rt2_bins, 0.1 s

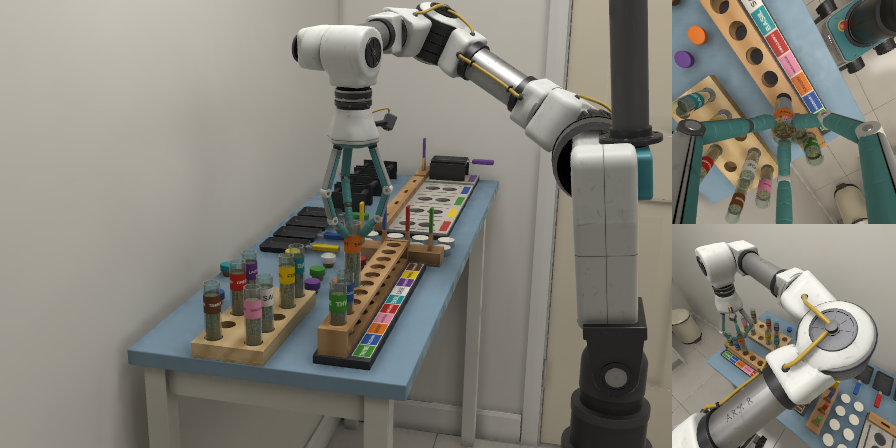R 432 -13 1039, 0 0 -100, -44 90 0, 22, tips 0 -18 198, 15 9 199, -14 9 198. Base. Camera 96 1334 1467, 25 -92 -29, -97 -26 0

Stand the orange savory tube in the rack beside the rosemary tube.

0 128 128 128 128 128 127 244 128 128 128 128 128 128 128 128 128 128 128 128
